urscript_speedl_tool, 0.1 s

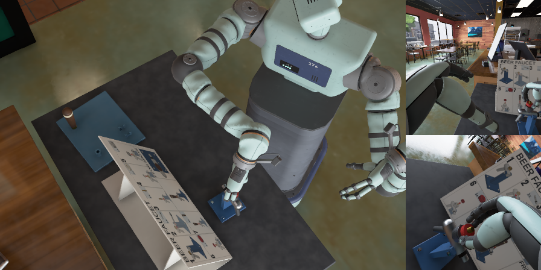R 116 1356 517, 0 100 0, -55 0 -83, 25, tips 12 20 104, 20 58 105, 5 58 105. L 393 1191 492, -77 62 11, 34 26 90, 81, tips 13 10 103, 18 -89 104, 3 -89 105. Base. Camera 1522, 1 89 46, 100 -2 0

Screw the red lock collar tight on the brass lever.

speedl(in_tool([-0.001, -0.003, -0.004, 0.01, 0.01, -2.07]), a=5) # right
rq_move(169) # right
set_thumb([0.000, 0.000, 0.000]) # right
set_index([0.000, 0.015, 0.000]) # right
set_middle([0.000, 0.000, 0.000]) # right
speedl(in_tool([0.000, 0.000, 0.000, 0.00, 0.00, 0.00]), a=5) # left
rq_move(0) # left
set_thumb([0.000, 0.000, 0.000]) # left
set_index([0.000, 0.000, 0.000]) # left
set_middle([0.000, 0.000, 0.000]) # left
set_base([0.000, 0.000, 0.00])
